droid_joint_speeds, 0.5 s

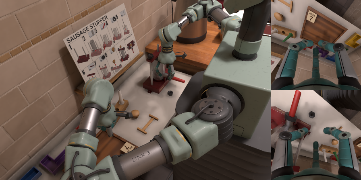R joints 93 55 -104 128 112 -93 13, 385 -237 180, 0 4 -100, 4 100 4, 49, tips 0 -33 146, 28 16 146, -28 16 146. L joints 79 60 -70 129 125 -116 68, 409 258 257, 13 -8 -99, -77 62 -15, 17, tips 0 17 146, 14 -9 146, -14 -8 146. Torso joints 492. Base. Camera 1 602 921, 43 -60 -68, -85 -51 -10

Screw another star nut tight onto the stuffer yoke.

[-0.38, 0.02, 0.03, -0.07, -0.38, 0.08, -1.08, 0.66, 0.000, 0.000, 0.000, 0.000, 0.000, 0.000, 0.000, 0.000, 0.000, 0.00, 0.00, 0.00, 0.00, 0.00, 0.00, 0.00, 0.88, 0.000, 0.000, 0.000, 0.000, 0.000, 0.000, 0.000, 0.000, 0.000, 0.000, 0.000, 0.000, 0.000]
